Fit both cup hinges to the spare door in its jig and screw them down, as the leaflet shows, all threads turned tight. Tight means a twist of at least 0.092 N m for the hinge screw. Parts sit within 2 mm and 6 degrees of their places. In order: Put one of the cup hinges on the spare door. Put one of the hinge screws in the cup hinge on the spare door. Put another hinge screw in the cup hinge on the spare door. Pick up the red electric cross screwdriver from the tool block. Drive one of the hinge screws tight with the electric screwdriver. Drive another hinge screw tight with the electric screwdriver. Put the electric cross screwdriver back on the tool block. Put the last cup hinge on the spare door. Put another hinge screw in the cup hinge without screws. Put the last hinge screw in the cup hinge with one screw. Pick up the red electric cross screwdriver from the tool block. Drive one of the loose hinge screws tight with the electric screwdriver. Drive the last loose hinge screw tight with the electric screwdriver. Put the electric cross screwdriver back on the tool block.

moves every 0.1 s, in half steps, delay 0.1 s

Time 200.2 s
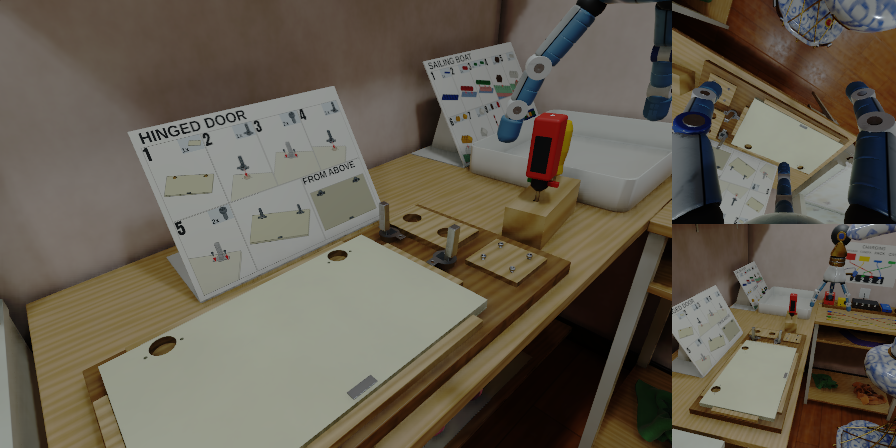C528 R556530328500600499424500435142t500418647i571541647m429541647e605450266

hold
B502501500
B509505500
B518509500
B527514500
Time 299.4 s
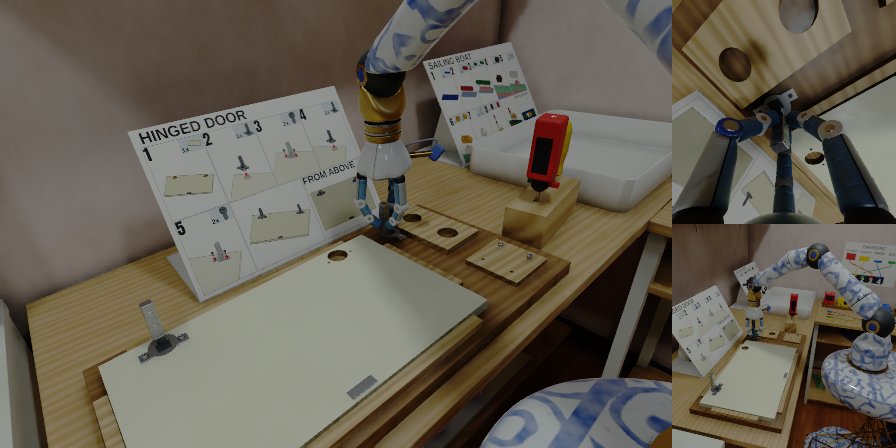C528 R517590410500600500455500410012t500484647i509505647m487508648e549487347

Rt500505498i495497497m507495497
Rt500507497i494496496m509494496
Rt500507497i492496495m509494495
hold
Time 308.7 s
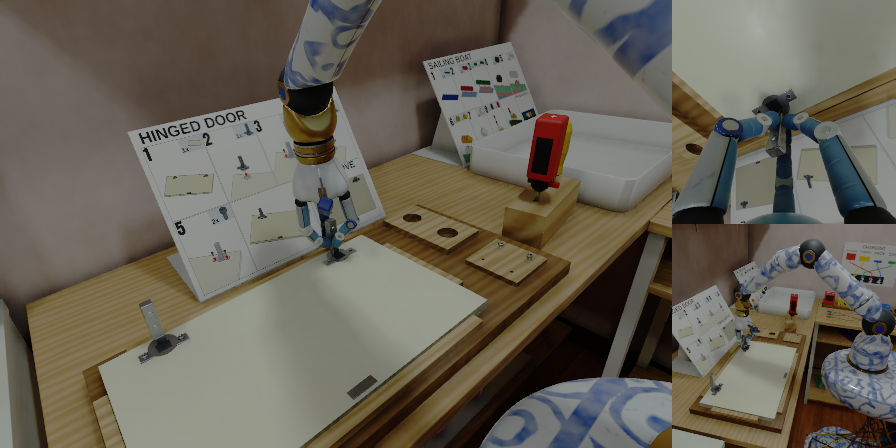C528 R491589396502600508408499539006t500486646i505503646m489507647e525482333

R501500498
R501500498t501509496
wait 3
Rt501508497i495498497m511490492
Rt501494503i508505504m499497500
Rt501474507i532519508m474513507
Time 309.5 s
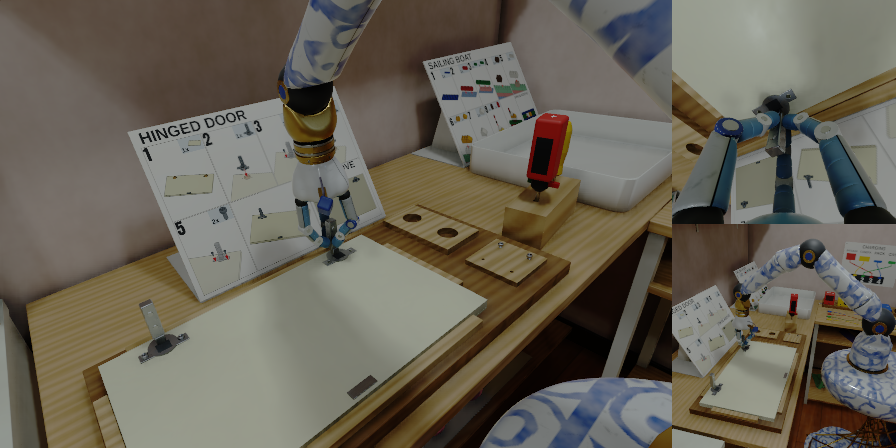C528 R491589395502600507408499539006t500486646i505503646m489507647e525482333

Rt500449505i551530506m459523506
Rt500447500i553530498m453528501
Rt500460495i539522493m467521497
Rt500478494i522512493m475515493
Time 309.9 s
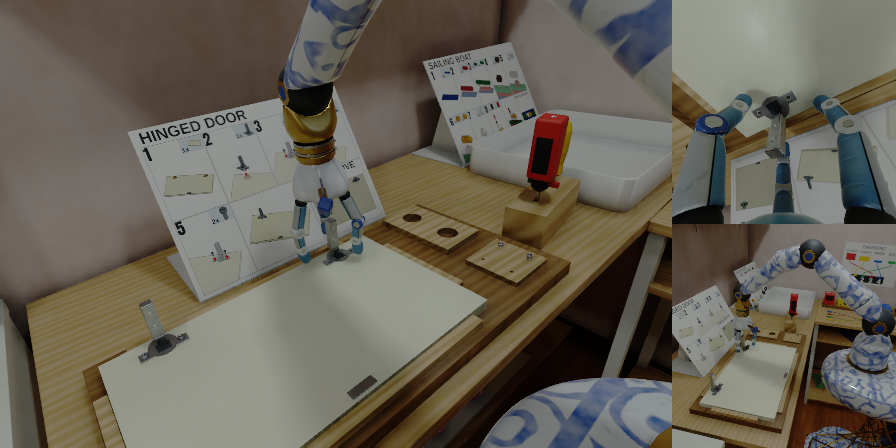C528 R491590395502600507408499539097t500440653i549529654m454526654e525482333

hold
Rt500495498
hold
hold
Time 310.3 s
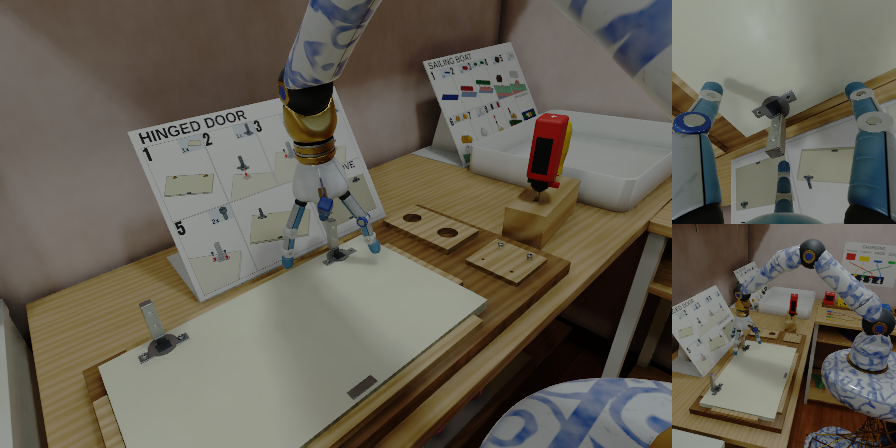C528 R491589395502600507408499539142t500418647i570541647m430540647e525482333

R501484498t500507500i497498500m503498500
R501468498t500513500i492496500m508496500
R500450500i490494500m510495500
R502442501t500509499i491495499m509495499
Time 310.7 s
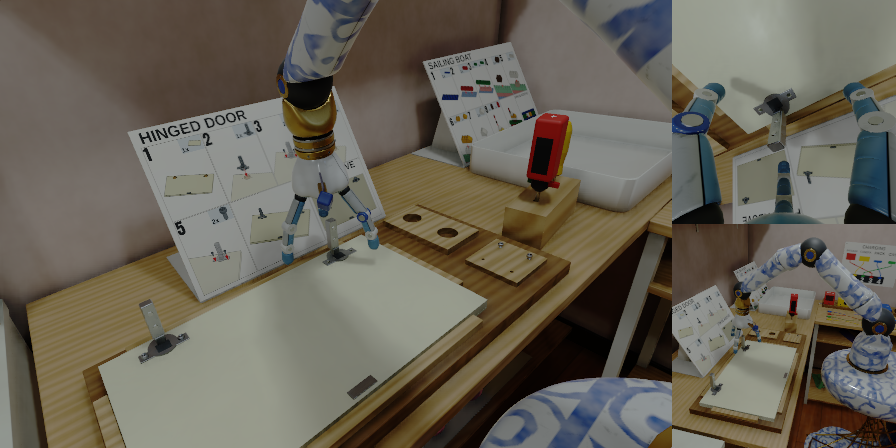C528 R491586395502600507408499539137t500424647i567539647m433539647e526480332

R513436500499498502500t500506499i491495499m509495499
R527438500t500505500i491495500m509495500
R545450499498494499500t500505500i490494500m510494500
R558464499498490499500t500506500i489494500m510494500
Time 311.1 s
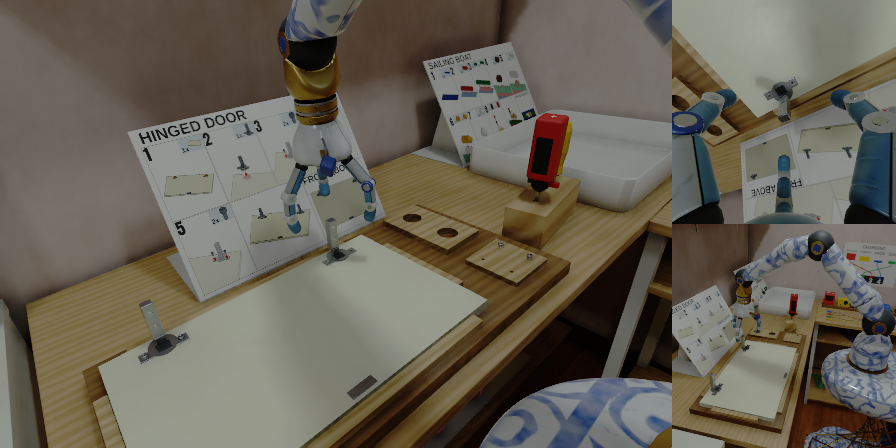C528 R495572395501600508407498538110t500435646i554531647m446531647e532473327

R567474499498488499500t500508500i490494500m510494500
R570476498498488499500t500508500i490494500m510494500
R569478500498488499500t500508500i490494496m510494497
R569478500498488499500t500508500i490494492m510494493
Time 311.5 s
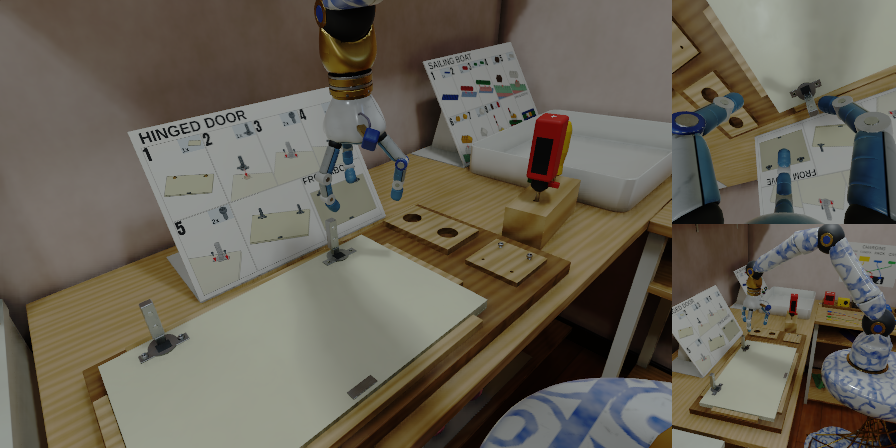C528 R507567395501600507405499531088t500443646i543525647m457525647e538468325

R570480498498488499500t500508500i490494489m510494489
R570480498496488498500t500509499i489494490m511494489
R570478498496488498500t500512493i490494493m510494492
R571478500498488499500t500512490i490495496m509494496
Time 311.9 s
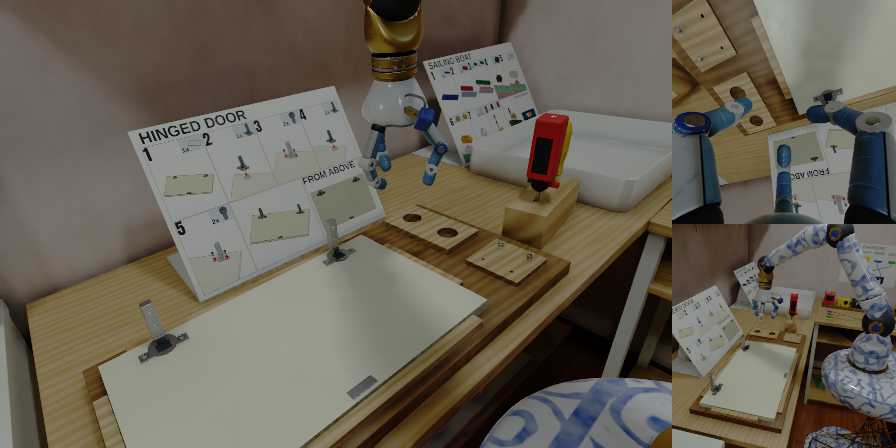C528 R521563395500600506402499522061t500453646i529517636m470517636e546464323

R569478500498488499500t500512488i492495499m508495499
R569478500497488501500t500511492i495497500m505497500
R570480498497488501500t500509496i496497500m505498500
R570478498498488499500t500507499i496498500m504498500
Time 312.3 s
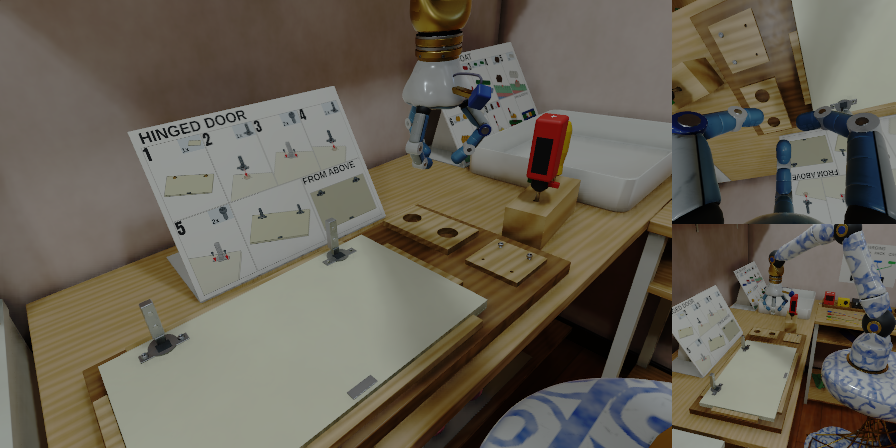C528 R537558395499600504401499512033t500471633i519511633m480511633e554461320

R569478500499488497500t500505500
R569478500498488499500t500504500
R570482498498488499500t500504500
R567488499498488499500t500503499i497498498m503498498
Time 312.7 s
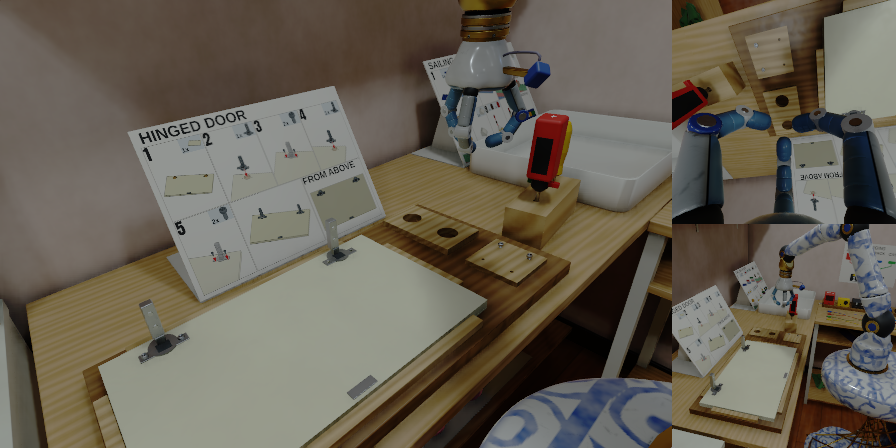C528 R550554395499600504400499504024t500477633i516509633m484509633e558460318

R554512499498488499500t500502500i501500500m501500500
R538540500498488499500t500501499i499499499m501499499
R520562501498488499500t500503498i497498498m503498498
R504570500498488499500t500502500i501501500m499500500
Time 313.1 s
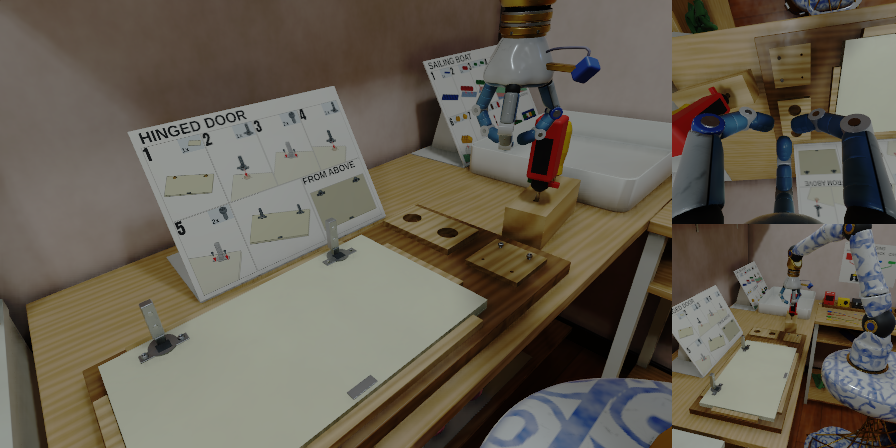C528 R562556395499600502400499495020t500479632i515508632m485509632e562460320

R496572500499488497500i502501501
R494572499499488497500
R494570499500488500500i501501501
R496570500500488500500m499501501
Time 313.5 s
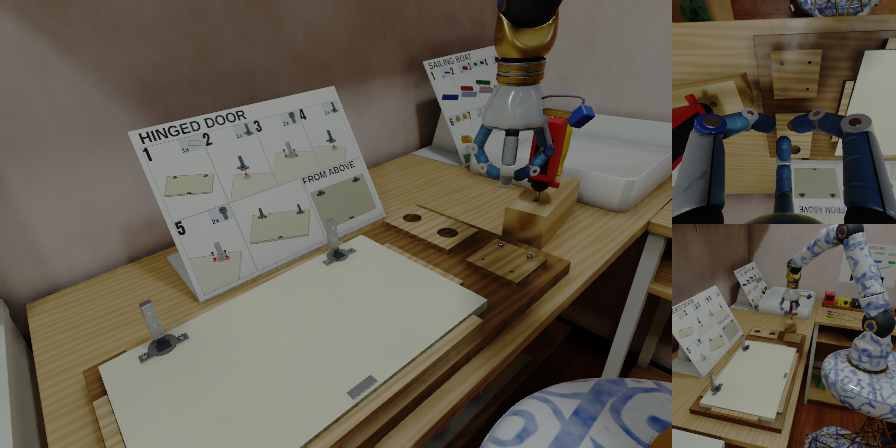C528 R562571395500600501401500486020t500481632i516509632m485508632e563465326

R496572498500488500500
R498570499500488500500
R503566499500490500500
R507560499500492500500
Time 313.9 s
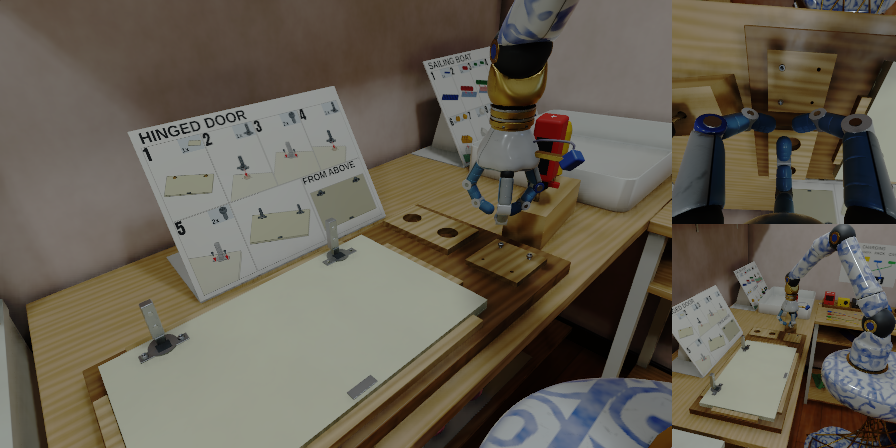C528 R561586395500600500403500478021t500481632i516509632m484509633e563470334

R509548500
R509536500
R504524500
R503514499
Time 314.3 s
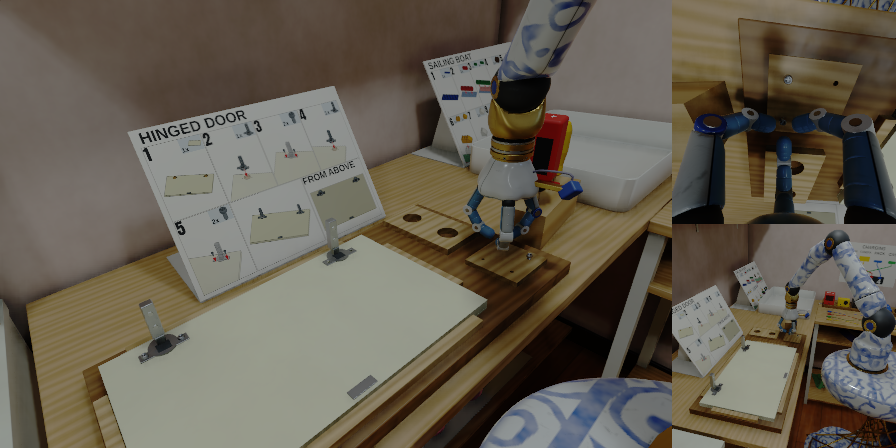C528 R563597395499600500403499474021t500481632i516509632m484509633e564475339

hold
hold
hold
R500500500
hold
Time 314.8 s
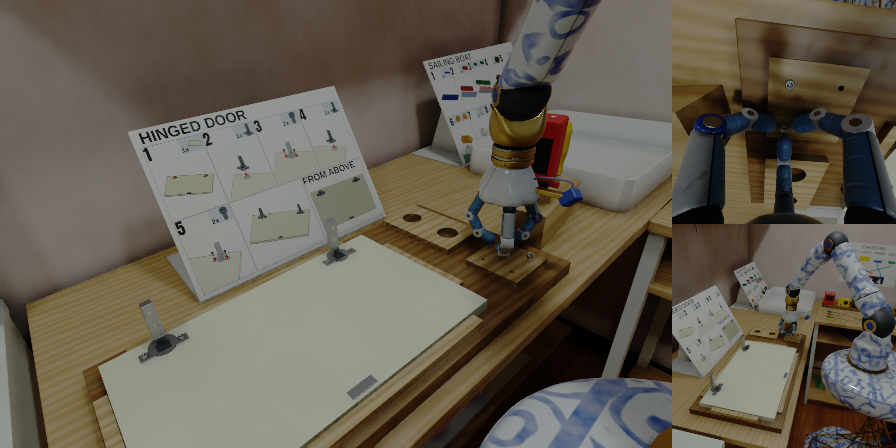C528 R563599395500600500403500474021t500481632i516509632m484509633e565476340

hold
hold
R500500500
R500504500
R499506502
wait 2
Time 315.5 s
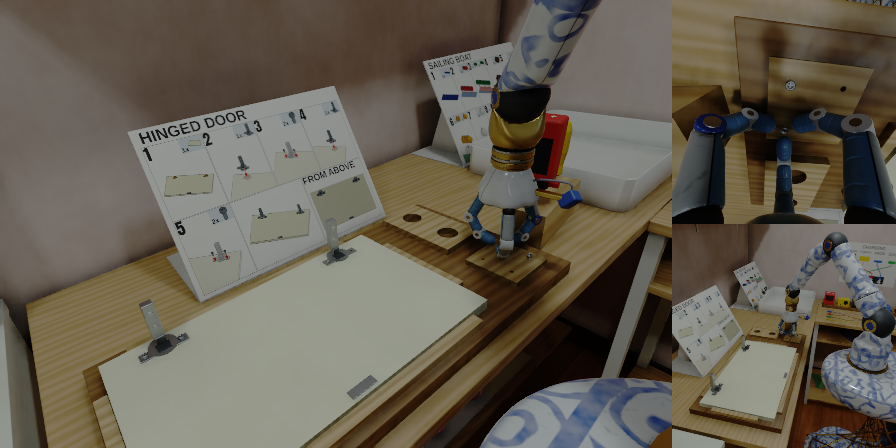C528 R563600396500600500403500474021t500481632i516509632m484509632e565477340

hold
Rt500505500i496498500m504497500
R500502500
Rt500505500i496498500m504497500
R500500500t500504500i496497500m504498500
Rt500504500i496498500m504498500
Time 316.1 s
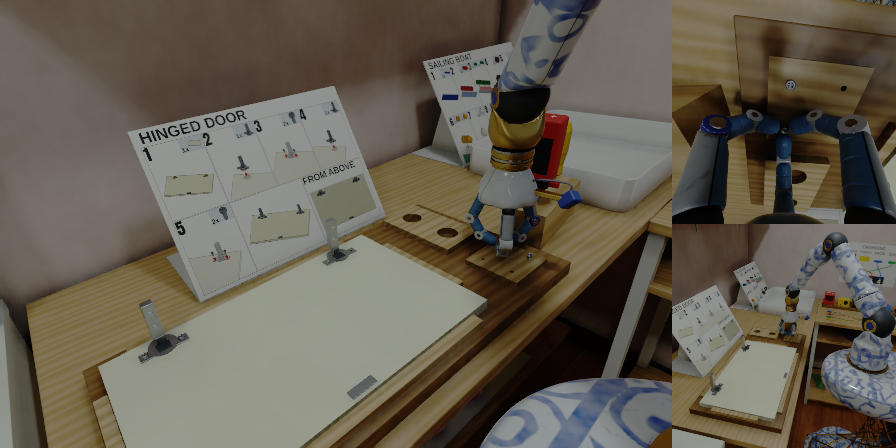C528 R563600396500600500403500474012t500486632i512507632m488507632e564477341

Rt500504500i496498500m504498500
Rt500499500i500500501m502499500
Rt500500499i498499498m502499498
hold
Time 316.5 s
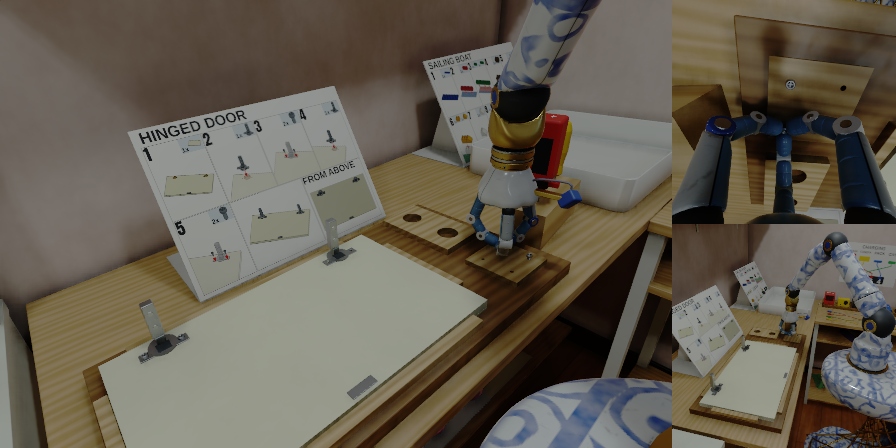C528 R563600396500600500403500474006t500489633i510506633m490505633e564477340

Rt500502499
Ri499499499
hold
hold
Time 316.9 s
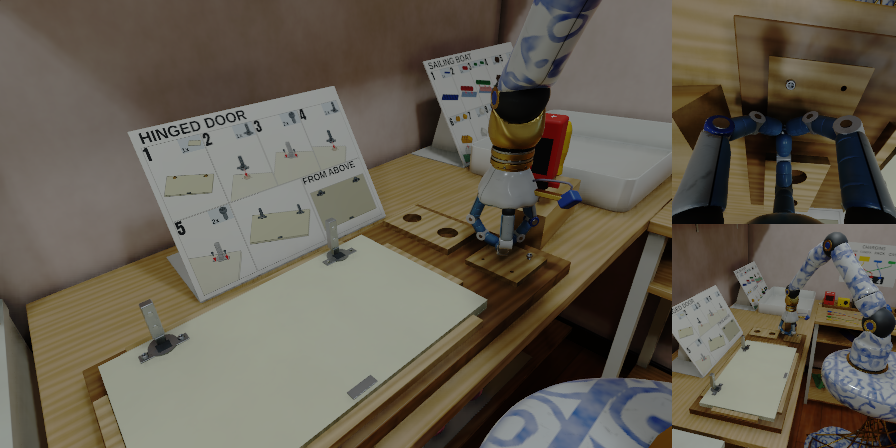C528 R563600396500600500403500474006t500489632i510506632m491505632e564477341

R500492500
R500482500
R501466498
R501452498
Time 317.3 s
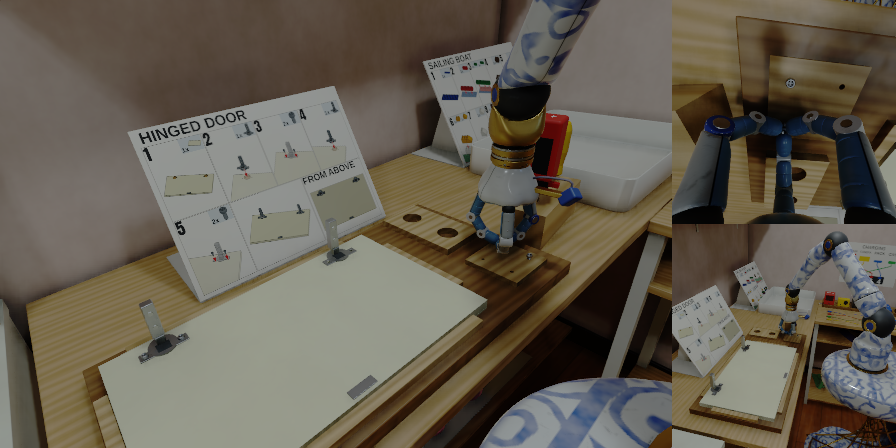C528 R563598396500600500403500474006t500489632i510505632m491505632e564476340

R500430500
R499414502
R496402500
R488404497
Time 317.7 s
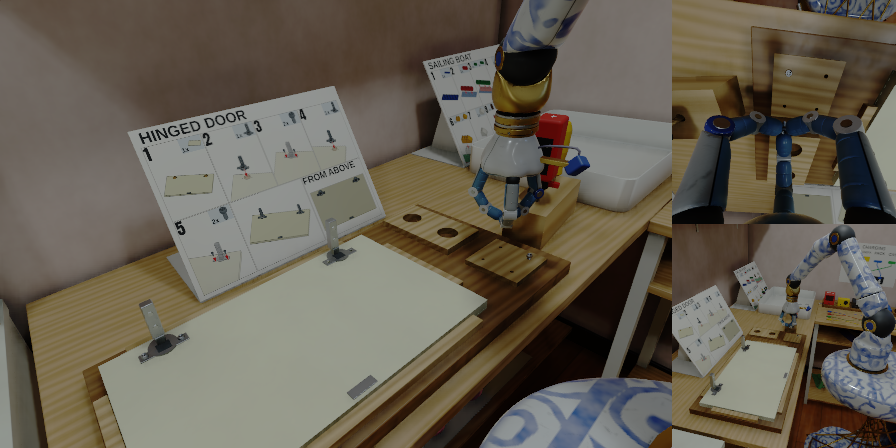C528 R563582396500600501403500474006t500489632i510505632m491505632e564467330

R459436489
R425478480
R406512475
R404528474
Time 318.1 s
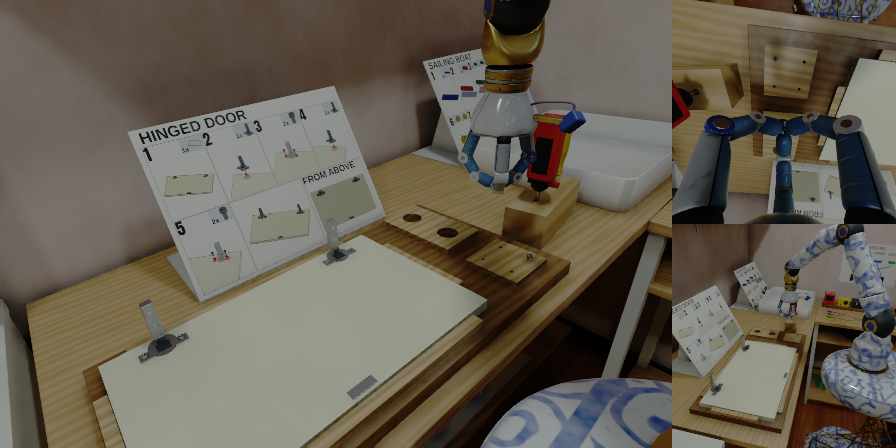C528 R555571393500600500403500474006t500489632i510505632m491505632e561464325

R404534474
R404534474
R404534474m501499500
R404532474
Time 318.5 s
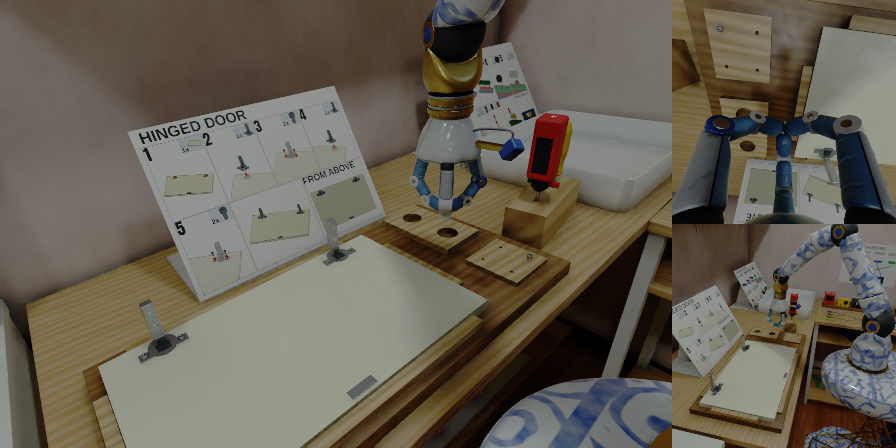C528 R532579386500600500403500474006t500489632i510505632m491505632e551465326

R402534473
R403532476
R402530482
R401526495
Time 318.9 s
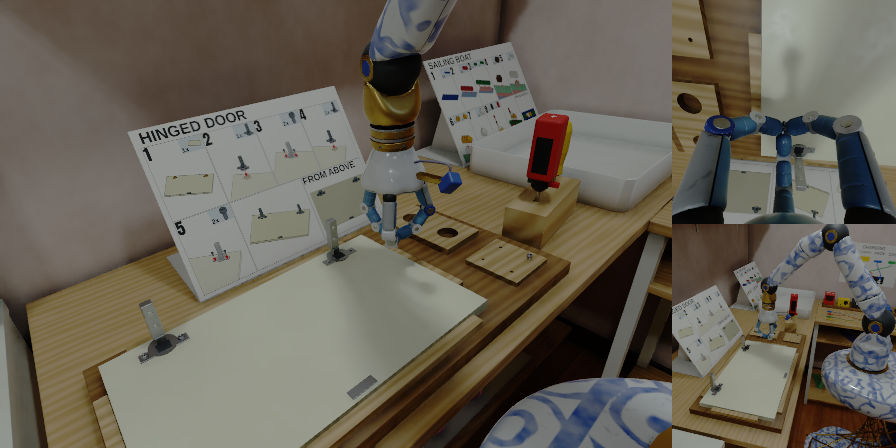C528 R515585381500600500403500474006t500489632i510505632m490505633e543468327

R409520514
R421516531
R443512540
R464508538
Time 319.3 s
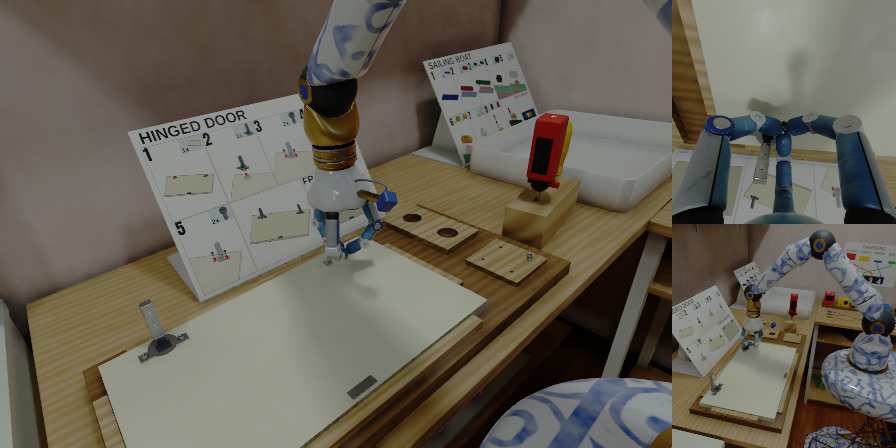C528 R496589383501600500403500474006t500489632i510505632m490505633e533476331

R482504529
R491502520
hold
hold
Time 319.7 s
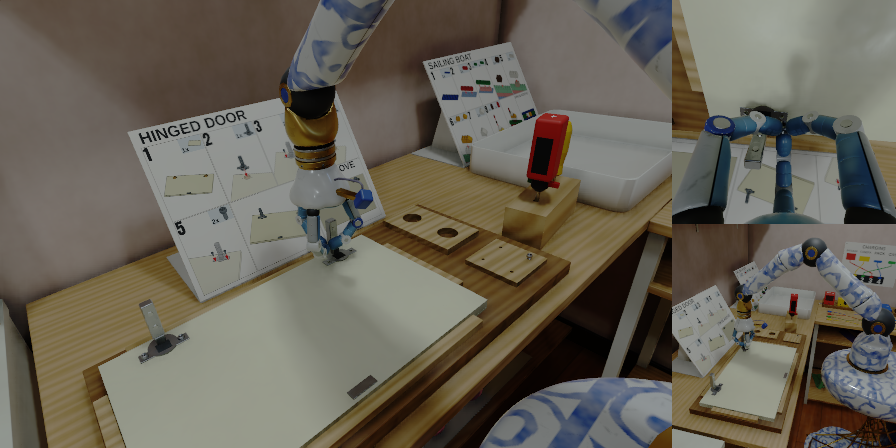C528 R490591389500600499403500474006t500489632i510505632m490505633e530481335

R500498500
hold
hold
R500500500
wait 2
R502502501
R502506501
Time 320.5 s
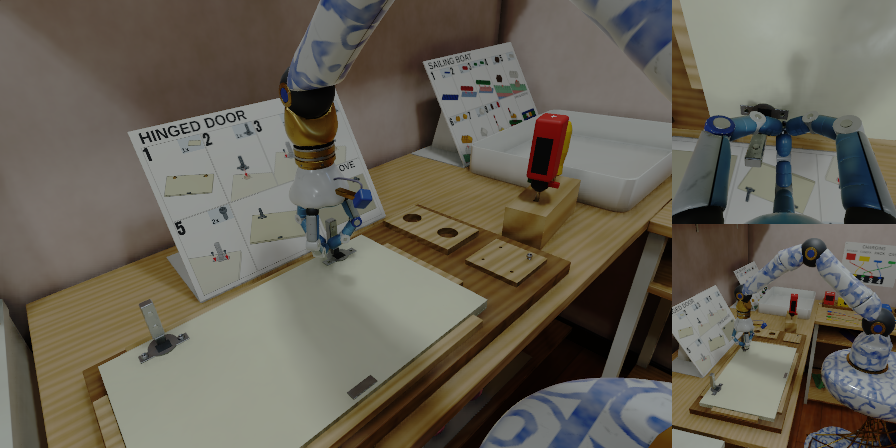C528 R490591390500600500403500474006t500489632i510505632m490505633e530482335

R501510503
R501512503
R504512502
R502510501
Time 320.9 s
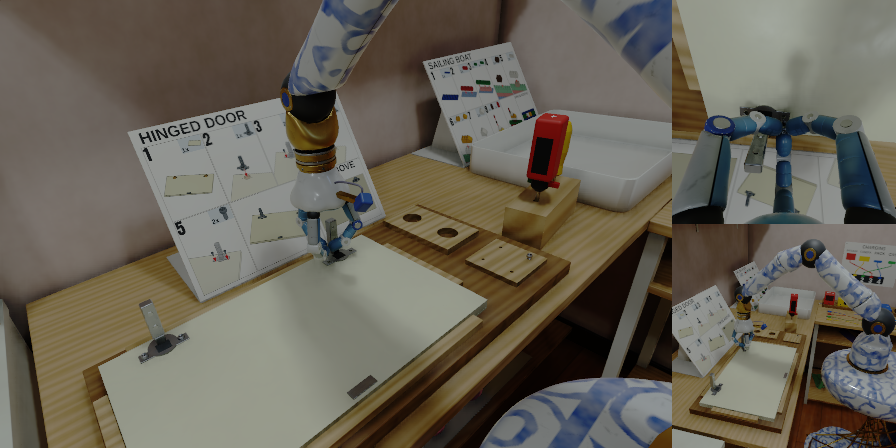C528 R490593390500600500403500474006t500489632i510505632m490505633e529483336

R500510500
R499508502
R499508502
Ri499500500m502499498
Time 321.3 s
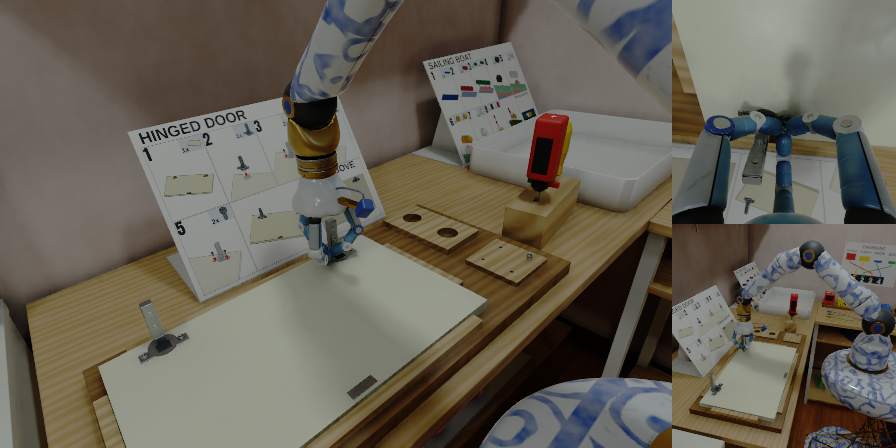C528 R490595390500600500403500474006t500489632i510505632m490505633e529484337

R497504501
hold
R500504500
R500500500
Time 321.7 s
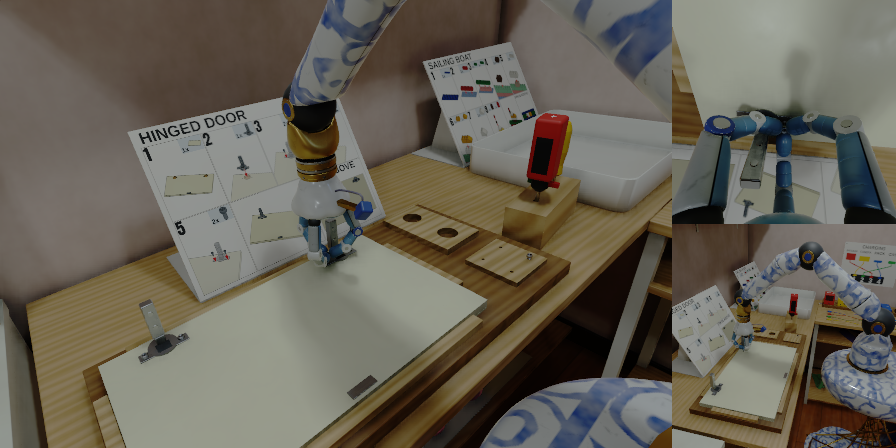C528 R490596390500600500403500474006t500489632i510506633m491505631e529485337

hold
hold
Ri498499499m500500501
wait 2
Rt500501499
Ri499500500
Rt500499500i501500500
Rt500499500i501501500m499501500
Rt500498500i502501500m498501500
Rt500497500i502502500m497502500
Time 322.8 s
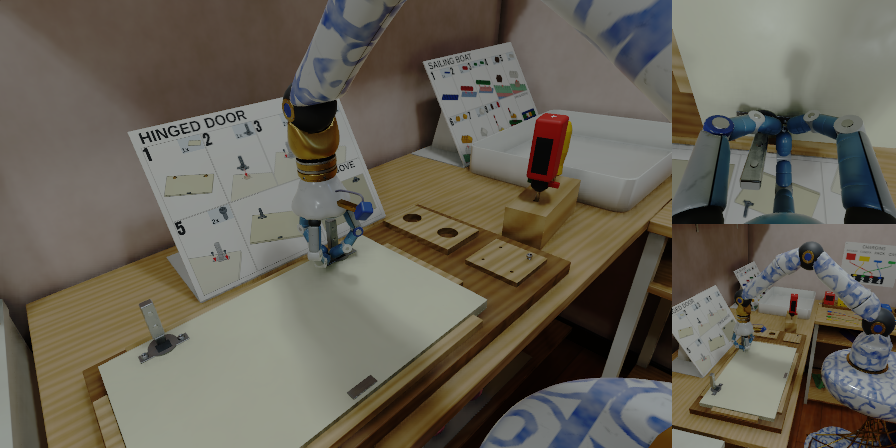C528 R490596390500600500403500474008t500488633i512506633m491505632e529485337

Rt500495500i504503500m495503500
Rt500495500m495503500
Rt500497500
hold
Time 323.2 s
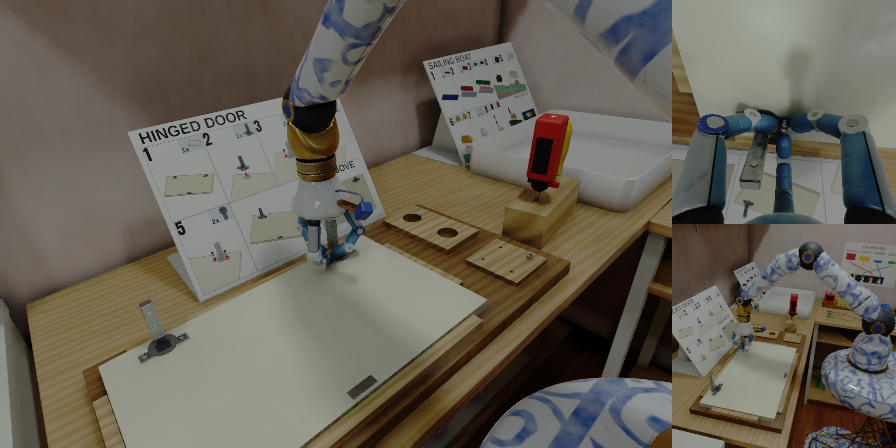C528 R490596390500600500403500474017t500483633i515509633m487508632e529485337

R501496498
R505484494i500500499m499501500
R512468484
R531466464
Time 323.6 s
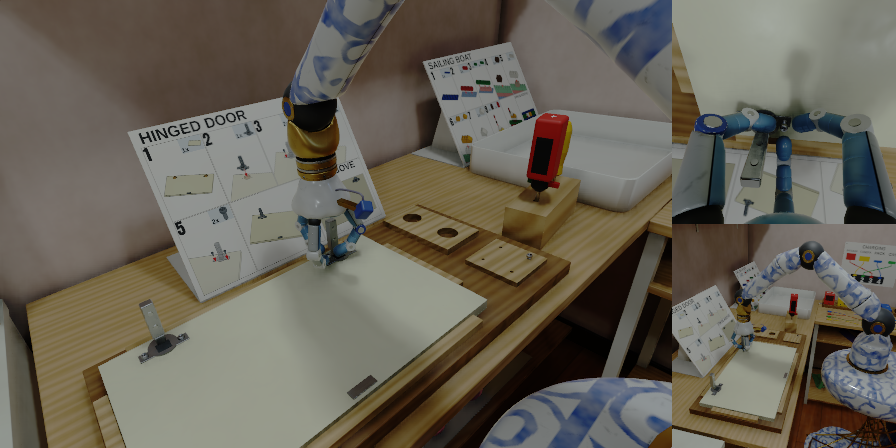C528 R490595390500600500403500474020t500482633i516509633m485509632e529483337

R554474446
R580480454500502500500
R597480473498506499500
R605478493498508499500
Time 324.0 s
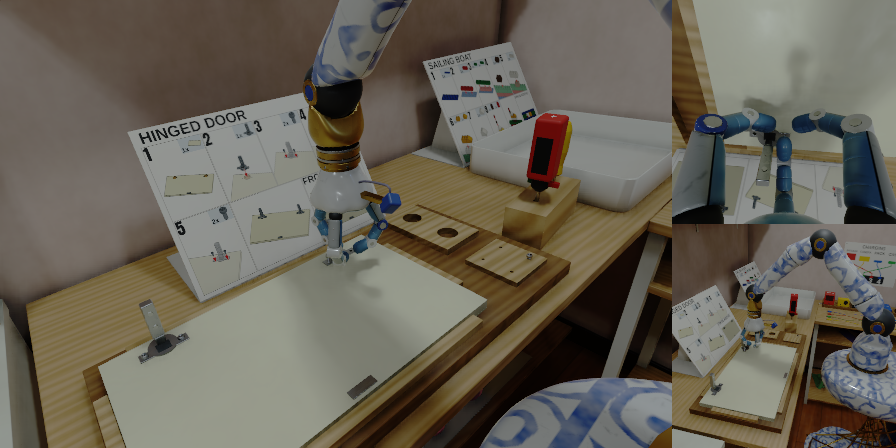C528 R501589382500600501403500475020t500482633i516509632m484509632e536473330

R607476503498508499500
R607476507498508499500
R607476507498506499500
R607476507499506497500
